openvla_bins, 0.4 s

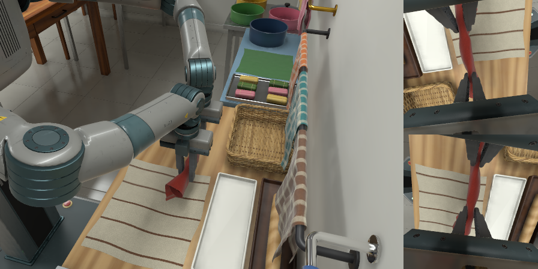R -43 116 887, -3 74 67, 97 19 -17, 20. L -12 33 983, -3 74 67, -97 -19 17, 9. Base. Camera 1616, 3 -74 -67

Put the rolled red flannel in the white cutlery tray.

128 128 128 128 128 128 28 128 128 128 128 128 128 12 134 116 128
